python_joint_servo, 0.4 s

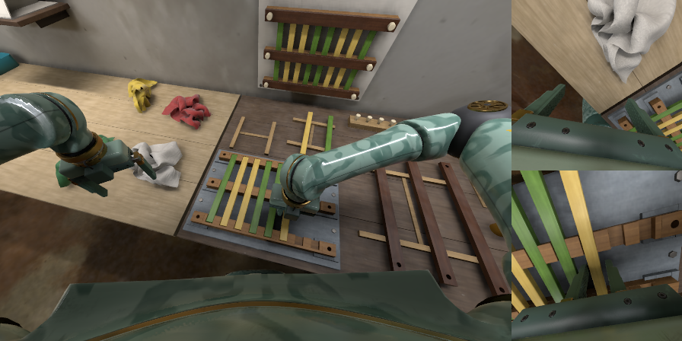R joints 88 31 -108 130 95 -95 147, 313 -100 37, 0 -1 -100, -27 -96 0, 32. L joints 66 74 -62 129 118 -113 113, 376 323 128, 0 0 -100, 39 -92 0, 110. Torso joints 298. Base. Camera 152 -2 519, 54 -2 -84, -3 -100 0
right.servo_j([1.531, 0.537, -1.886, 2.275, 1.663, -1.652, 2.572])
right.gripper.move(0.032)
left.servo_j([1.157, 1.286, -1.083, 2.245, 2.060, -1.977, 1.969])
left.gripper.move(0.110)
torso.move(0.298)
base.move(0.000, 0.000, 0.000)

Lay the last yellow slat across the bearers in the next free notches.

right.servo_j([1.582, 0.539, -1.869, 2.297, 1.726, -1.662, 2.582])
